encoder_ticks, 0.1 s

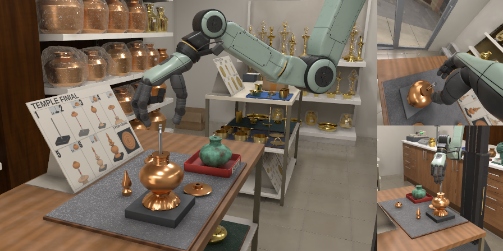R joints -36 14 105 0 -81 1, 539 357 262, 1 3 -100, 82 58 2, 56, tips 20 18 149, 30 93 150, 9 93 150, -14 49 79. Torso joints 824. Camera 204 1152 476, 30 -92 -26, -95 -32 1
1642,2209,3246,2053,1126,2059,56,20,18,149,30,93,150,9,93,150,-14,49,79,824

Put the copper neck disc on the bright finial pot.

1664,2182,3322,2055,1070,2050,56,20,18,149,31,93,150,9,93,150,-14,49,80,824
